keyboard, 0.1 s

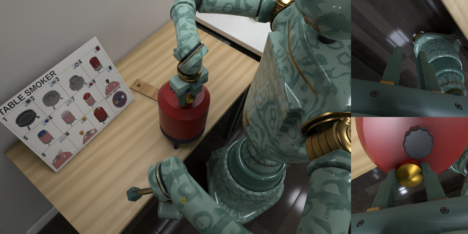R 45 713 495, 1 100 0, 82 0 58, 35. L -5 739 170, 1 100 -1, 10 1 100, 22. Base. Camera 1812, 1 86 51, 100 -1 0

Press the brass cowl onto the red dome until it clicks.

R> a1 f4 x10
